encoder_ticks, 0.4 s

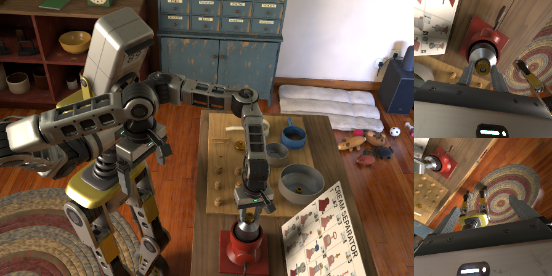R joints 157 36 -121 91 -39 105 -134, 354 -193 1330, 0 0 -100, 0 -100 0, 110. L joints 91 24 -96 79 -88 85 14, 509 102 989, 0 0 -100, -66 -75 0, 37. Torso joints 468. Base. Camera 840 -676 2036, -41 63 -66, 82 57 4
3839,2456,670,3079,1605,3241,528,110,3080,2323,959,2951,1045,3013,2205,37,468,0,0,2048

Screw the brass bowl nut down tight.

3838,2455,672,3077,1604,3243,528,110,3093,2324,941,2954,1059,3001,2765,37,467,0,0,2048
